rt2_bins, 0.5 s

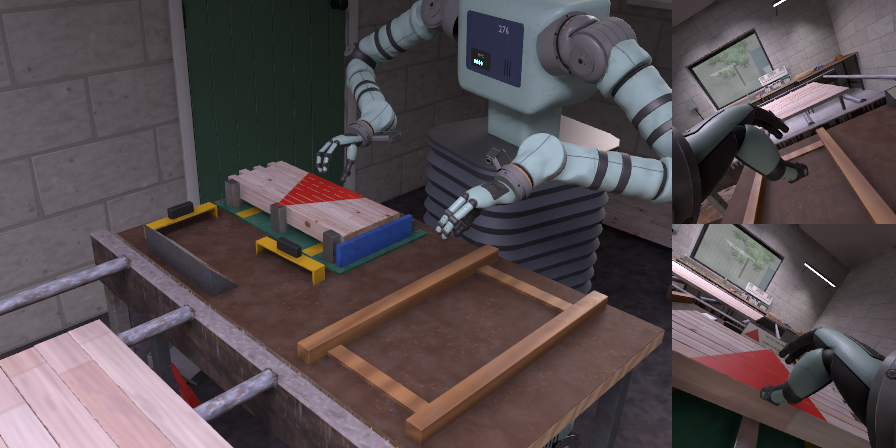R 403 -133 97, 49 36 -79, 84 6 54, 47, tips 13 9 104, 18 69 105, 3 69 105. L 430 352 177, 51 -21 -83, -83 -40 -40, 51, tips 13 -8 104, 18 -71 105, 4 -71 105. Base. Camera 1069 1177 705, -41 -80 -45, -89 45 1

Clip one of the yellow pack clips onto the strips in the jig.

0 151 128 143 94 152 104 106 128 128 128 128 128 128 128 128 128 128 128 128 128 128 128 96 128 128 128 128 128 128 128 128 128 128 128 128
